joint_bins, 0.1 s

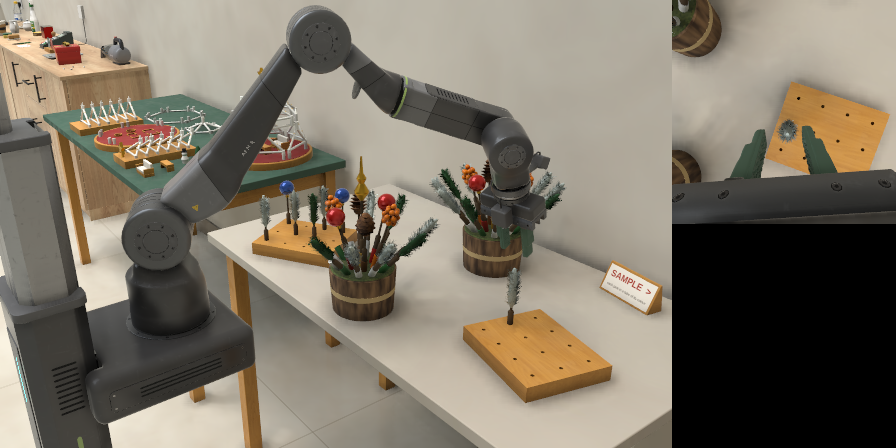R joints 28 50 61 14 57 -42, 639 -322 204, 30 8 -95, 14 -99 -4, 39. Torso joints 467. Base. Camera -312 -1103 756, 52 76 -39, 82 -57 -3

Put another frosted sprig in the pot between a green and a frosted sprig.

128 128 131 129 122 127 89 128 128 128 128
